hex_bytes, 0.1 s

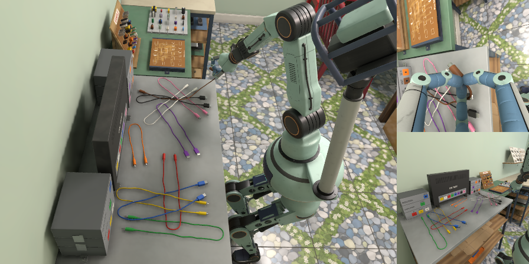R 172 1018 1352, -44 81 39, 63 59 -51, 1, tips 0 -8 131, 9 3 133, -8 2 133. Base. Camera 1123, 7 73 68, 100 -9 0

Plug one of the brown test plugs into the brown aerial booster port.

87F73F7A686183380DFFF800800800800800800800800800800800800
